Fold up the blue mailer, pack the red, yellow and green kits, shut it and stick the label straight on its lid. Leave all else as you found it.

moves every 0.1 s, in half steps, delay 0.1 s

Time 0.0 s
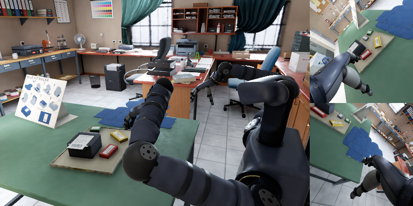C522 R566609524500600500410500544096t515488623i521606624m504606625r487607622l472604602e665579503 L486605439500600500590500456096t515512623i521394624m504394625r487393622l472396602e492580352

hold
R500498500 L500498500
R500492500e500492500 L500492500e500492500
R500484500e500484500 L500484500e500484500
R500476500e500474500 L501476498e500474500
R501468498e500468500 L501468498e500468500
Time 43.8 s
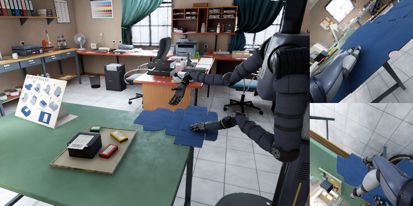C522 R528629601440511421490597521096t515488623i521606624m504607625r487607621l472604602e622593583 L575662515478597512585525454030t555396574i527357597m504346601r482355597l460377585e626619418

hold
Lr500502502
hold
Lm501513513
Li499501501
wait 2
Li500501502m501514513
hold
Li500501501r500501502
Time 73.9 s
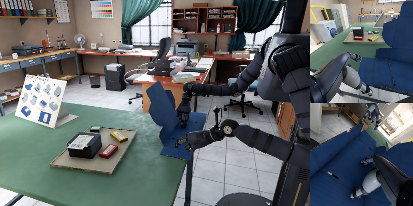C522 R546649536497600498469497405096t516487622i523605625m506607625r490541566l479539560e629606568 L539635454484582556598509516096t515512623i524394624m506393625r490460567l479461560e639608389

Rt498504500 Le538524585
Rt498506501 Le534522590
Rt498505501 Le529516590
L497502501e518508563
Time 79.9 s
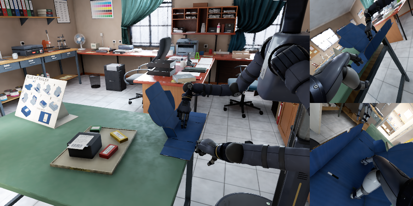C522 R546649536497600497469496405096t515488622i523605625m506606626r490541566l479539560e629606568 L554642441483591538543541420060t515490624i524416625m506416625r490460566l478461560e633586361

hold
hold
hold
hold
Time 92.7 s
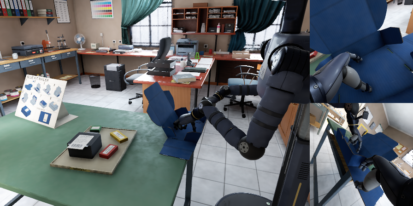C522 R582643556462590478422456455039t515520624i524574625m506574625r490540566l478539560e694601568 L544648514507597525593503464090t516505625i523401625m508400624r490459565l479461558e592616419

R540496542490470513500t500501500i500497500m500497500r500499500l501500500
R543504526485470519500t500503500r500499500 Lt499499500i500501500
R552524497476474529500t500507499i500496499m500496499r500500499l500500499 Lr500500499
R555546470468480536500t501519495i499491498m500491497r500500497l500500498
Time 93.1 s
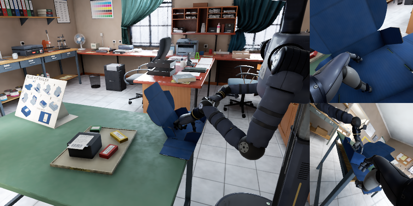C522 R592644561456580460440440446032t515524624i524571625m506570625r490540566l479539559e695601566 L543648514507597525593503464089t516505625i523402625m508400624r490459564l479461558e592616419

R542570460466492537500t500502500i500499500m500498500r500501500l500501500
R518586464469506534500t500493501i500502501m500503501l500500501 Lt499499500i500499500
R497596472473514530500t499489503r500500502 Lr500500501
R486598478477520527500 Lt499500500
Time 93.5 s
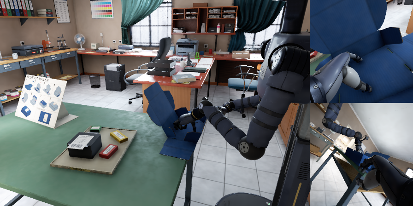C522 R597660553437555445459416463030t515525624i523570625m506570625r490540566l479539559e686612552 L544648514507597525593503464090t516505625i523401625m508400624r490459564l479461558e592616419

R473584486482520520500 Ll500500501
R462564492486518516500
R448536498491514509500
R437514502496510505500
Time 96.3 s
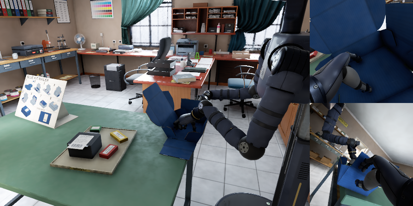C522 R572634554456558431469418451034t515523625i524575626m506570625r490540566l478539559e666610569 L543648514507597525593503464090t516505625i523401625m508400624r490459565l478461559e592616419

R534512570497520501500i500500499
R524510553497516501500i500498499
R513506530i500496499
hold
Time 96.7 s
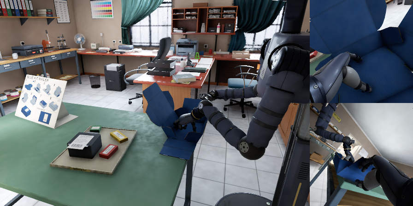C522 R577636566447556436465417457033t515523625i524573625m506570625r490540566l478539559e671608571 L543648514507597525593503464090t516505625i523401625m508400624r490459565l478461559e592616419

hold
Ri500499500
hold
L504510495
L504494495
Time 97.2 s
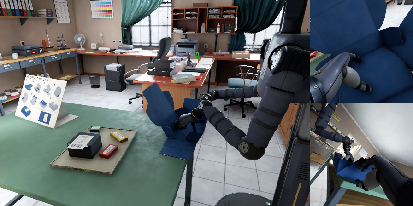C522 R577636566448556436465417456032t515523625i524571625m506570625r490540566l478539559e671608571 L544648514507597525593502464090t516505625i523401625m508399625r490459565l478461559e592616419

L498462490504506491500t499501500i500499500m499500501
L490426482513514486500t500504499i500496499m499497500r500500501
L484404468522522479500t500506499i500495500m500494500l501500501
L481398459533526475500t500506499i500496500m500494500
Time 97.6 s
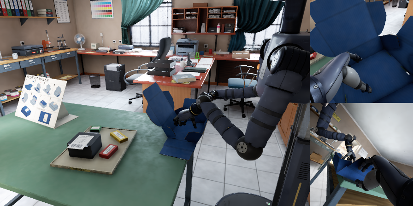C522 R577636566448556436465417457032t515523625i524571625m506570625r490540566l478539559e671608571 L543635511518593531590497456096t515509624i524397625m507397625r490459566l479461559e586613413

L479416453543522473500i500497500m500497500
L479446449551514470500
L478472446553504469500
L478488446556498468500i500499500
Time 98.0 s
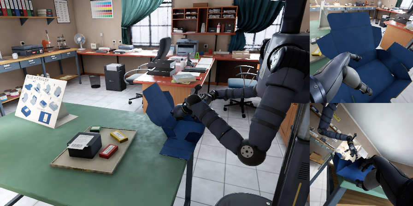C522 R577636566448556436465417457032t515523625i524571625m506570625r490540566l478539559e671608571 L539621501540572557584497445096t515512623i524395624m507394625r490459566l479461560e585609398

L476496447558494469500
R500502500 L471500447556490468500
L462508448554484467500
L452514450552478468500
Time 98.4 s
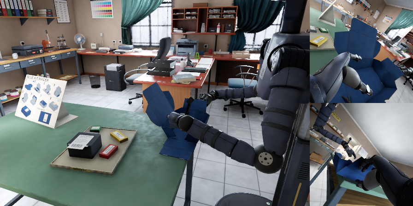C522 R577636566448556436465417456032t515523625i524571625m506570625r490540566l478539559e671608571 L533620491547533582587499451096t515512623i524395625m507394625r490459566l479461560e595610392

L451522458544476470500
L459528470536478470500
L480532495520486474500
L505530518506494483500
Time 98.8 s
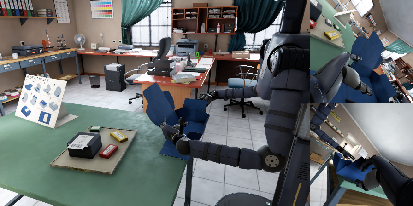C522 R577636566448556436465417456032t515523625i524571625m506570625r490540566l478539559e671608571 L524624485537502593593491463096t515512623i524396625m507394625r490459566l479461560e601614400

L518526523500500489500
L520522514499500493500
L523516502498500499500
L529512493500500504500
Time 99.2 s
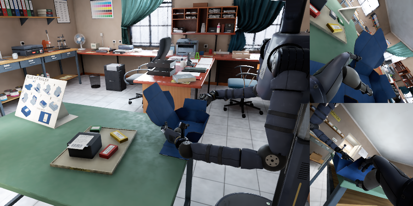C522 R577636566448556436465417456032t515523625i524571625m506570625r490540566l478539559e671608571 L528629488536500593592487464096t515512623i524396625m509393625r490459566l479461560e604615402

L532512488501500507500m497501500
L532512488501500507500
L524512491504502511500
L513514495505502513500m495500500
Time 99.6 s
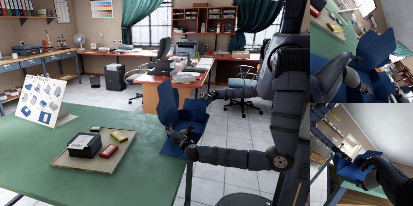C522 R577636566448556436465417456032t515523625i524571625m506570625r490540566l478539559e671608571 L534630486536500593593494464096t515512623i524396625m509394625r490459566l479461560e611616402

R498500499 L505514498505500513500m495500500
R497498497 L503512499504500511500t500498501i500503501m496503501
R493494481 L502510501501500507500t499489501i500511500m498511500
R488490464500498500500 L501508503t497489501i500511500m499512500
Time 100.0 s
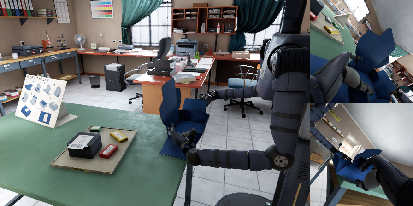C522 R577635565448556436465417456032t515523625i524570625m506570625r490540566l478539559e672609570 L534632486536500593593504464094t519508624i523400626m507397625r490459566l479461560e612617405

R482486448497496501500 L500508504501502503500t496494500i500505499m499511500
R476482441497496501500 L502506505t496496500i500502500m499505500
R476484447500494500500m500501500 L502506505501500503500t495497500i500503500m499502500
R479486460500490500500 L502506505501500503500t495496500m499501500r500500498l500500498
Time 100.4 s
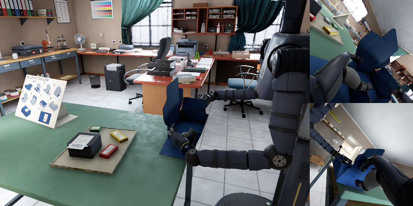C522 R572632553450555433467417456032t515523625i524570625m506570625r490540566l478539559e671611566 L534632486536500593593505464076t520498625i523408625m507406625r490459566l479461560e611618406

R481488474503486499500 L501508507500500504500t495497500m499502500r500500497
R481492483503482499500e466494522 L501508507500500504500t495498500i500503500m499503500l500500497
R481494489503482499500 L502508505500500504500t494499499i500503500m499503500r500500497
R484496491501484498500 L503508503500500504500
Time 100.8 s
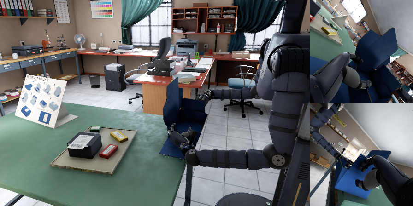C522 R569630549458557429472418451032t515523625i524569625m506571625r490540566l478539559e664610569 L534632487536500593593508464067t521492625i523412625m507409625r490460563l479461557e611618408

R490496493501490498500i500502501 L503510503t494500499i500503500m499503500l500499499
L504510502501500503500t494499500i500505500m499505500r499499499l500499499
L505512502501500503500
R498500499 L505512502501500503500t494499500i500504500m499505500
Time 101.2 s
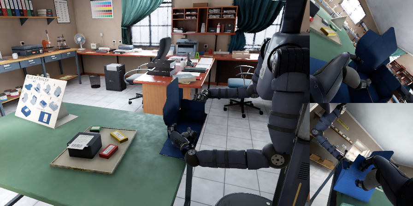C522 R568630548462557427474418449032t515523625i523569626m506571625r490540566l478539559e661610571 L534633488536500593593510464057t522486625i523416625m507412625r490459561l479460555e611618409

Ri500503500 L505512502500500504500t493500499i500504500m499505500
L505512502t493500499i500504500m499505500
Ri500504500 L506514501501502503500t493500500i500505500m499506500
L506514501501502503500e498500499
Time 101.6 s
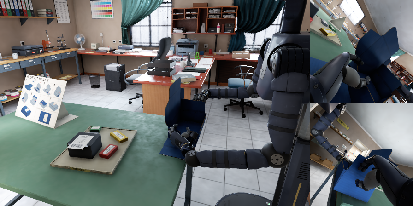C522 R568630548462557427473418449032t515523625i523570625m506571625r490540566l478539559e661610571 L534633488537500593592512464046t523480624i523421625m507416625r490459561l478460555e611618410

R496502494503498499500i501504501 L506514501501500503500t493501500i500504500m499506500e497500492
R492502490508494497500 L506514501501500503500t493501500i500504500m499506500e498498490
R484502482513490495500 L506516501499500502500m499507499
R479504473517488492500 L506516501499500502500
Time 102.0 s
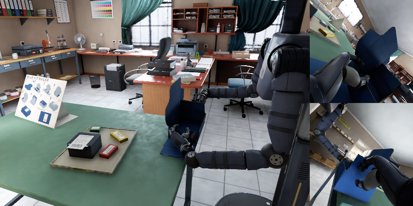C522 R566630546466561429474421445032t515523625i524569625m506571625r490540566l478539559e659609572 L535634488536500593592515464038t522476624i523426625m508419626r490459561l478460555e610618408

R478504470518488490500 Lt493502500i500503500m498507499
R482504477514492493500
R488504483509496495500
Ri500505501 Lt493502501i500502500m498506500
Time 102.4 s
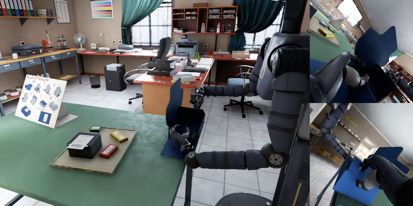C522 R564630542473569433475428436032t515523625i524571626m506570625r490540566l478539559e654608574 L535634488536499593592516464034t522474623i523429625m508421625r490459561l478460555e610618409

hold
R498504499502500501500m500501501
Ri499500500 Lt495501500i500502500m498508499
Ri499499499
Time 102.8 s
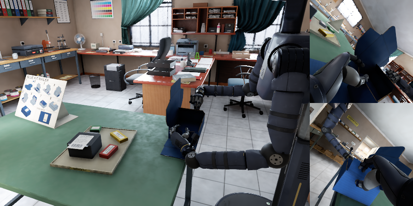C522 R564630542473569433475428435034t515523625i524574626m506570625r490540566l478539559e654608574 L535634488536499593592516464031t520472624i523431625m508422626r490459561l478460555e610618409

Ri500497499m500502501 Lt495501500i500502500m498508499
R495504496506500496500i500497499 Lt495503500i501500500
R494506493517498492500 L504512502t495505500i500497500m498506499r500500502l500500502
R493508490527498488500 L505512502t495508501i500495500m498504499r500501505l501501503
R492512488535498485500 L505510502i500495500
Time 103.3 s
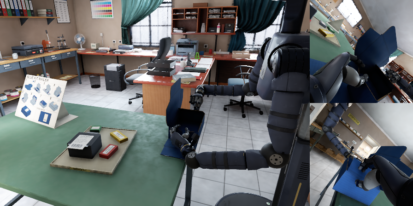C522 R563631542476575438474434430032t515523625i523571625m507570625r490540566l478539559e654607576 L535634489536499593592516464031t519472623i524430625m508423626r490459562l478460556e610618409

R492512488540496485500m500502502 L505510502t494510501m498505499l501501502
R492514488542496486500 L505508504t494510500
R493514490542496486500 Lt493511500m497505499l500500501
R495516491542494486500 Lt492511500m497505499
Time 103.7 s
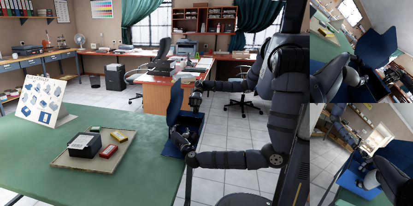C522 R562634540486591462470459414033t515523625i523571625m507572626r490540566l478539559e650603581 L535634489536499593592516464035t519475624i524426625m508425626r490460566l479461559e610618409

R494518493542492486500m499500500 Lt492511500
R496520494542492486500 Lt491511500
R496524494541492488500m499499500
R498528495541490488500m500498500 Lt491510500m498503499
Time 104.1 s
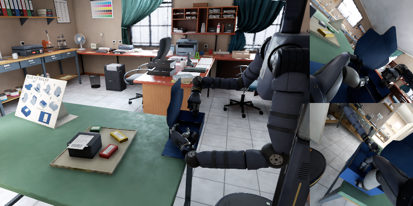C522 R562637540497599490472490404033t515523625i523571625m506573626r490540566l478539559e642600583 L535633489536499593592516464037t518478624i524426625m507427625r490460566l479461559e610618409

R498530495541490488500i500499501 Lt490510500
R497532497542492490500t500503500i500501501 L508514501
R498530499536494492500t500506500i500501500m501499499 Lt490510500m498502500
R498526499531494494500 Lt490510500
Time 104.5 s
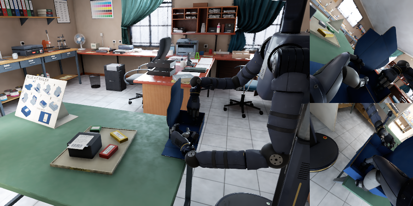C522 R562644539504598520479521404032t515524625i523572626m506571626r490540566l478539559e633599582 L535633489536499593592516464038t516480624i524426625m506428625r490460566l479461559e610618409

R497518501520496496500t501509498i500493499m500494498r500500499 Lt490509500m498500500
R497510503510498498500t502520493i499486497m499488496r500500497l501501498
R498508505t503531488i498481495m499482494
R497510507t502531488i498481495m499481494r500500497l501500497 Lm499500500
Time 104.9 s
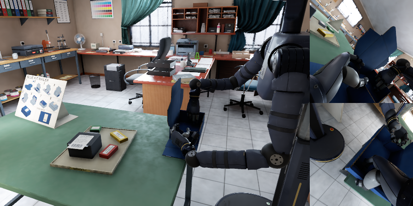C522 R562646540506595531482532407028t516528624i524571625m506571625r490540564l479540558e631599581 L535633489536499593592516464038t515480625i524426625m506428625r490460566l479461559e610618409

R497510507t502528489m499484494r500500497l500500498
R497508503t502527490m500489496r500500497l500500498 Lm499499500
R496508500t502525490m500493498r500500497l500500498
R497510497t501524491i499492498r500500497l501501498
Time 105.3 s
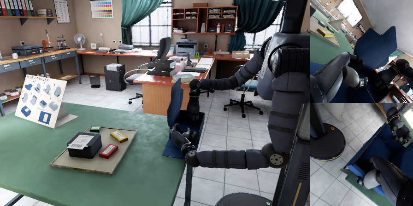C522 R562647542506594533481533408007t516536622i523559623m506558621r490540561l479540555e631599581 L535633489536500593592516464038t515480625i524426625m506428625r490460566l479461559e610618409

R497512497t501523490i499492498m499493498l501501498 Lt491510499m499499501
R498512499t501525489m499492497r500501497l500501498
R498514499l500500498
Rl500500498 Lm499499500
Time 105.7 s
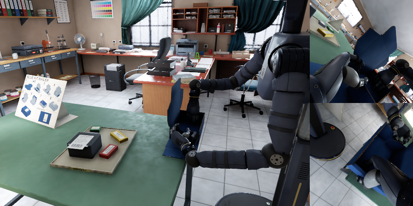C522 R562647542506594533482533408006t516537622i522558623m505556622r490541558l479541553e631599581 L535633489536499593592516464037t515479625i524426625m506427626r490460566l479461559e610618409

Rt501526489r500501499l500501498
Rl500501499
hold
Rt500526489m500492497r499501499 Lt491512499
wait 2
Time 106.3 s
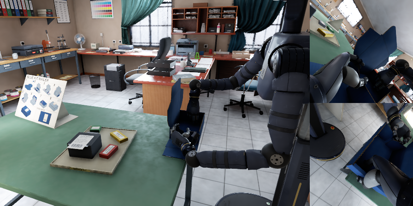C522 R562647542506594532481533407005t516536623i522557623m505556622r490542556l478542551e631599581 L535633489536499593592516464037t515479624i524426625m506427626r490460566l479461559e610618409

Rr500501500
Ri500495499m500492496 Lm499499499
Lt492513499
Lm499498500
Rt499526489
hold
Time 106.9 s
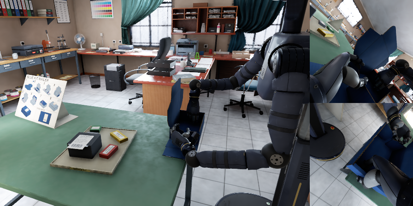C522 R562647542506594532481533407005t516536623i523557623m505556622r490543556l478542551e631599581 L535633489536500593592516464037t515479624i524426625m506427625r490460566l479461559e610618409

hold
R497512501t499516494i500497499m500495497 Lt492514499
R497510501t500503499i500499500m500499500 L505516504
R497508501t500499500i500501500m500501500 L506514507
R497504501t500498500i500503500m500503500 L507514508t495509500
R499496502496500498500t500497500i500504500m500505501 Lt498499501i500502500m500502500r500500499l500500499
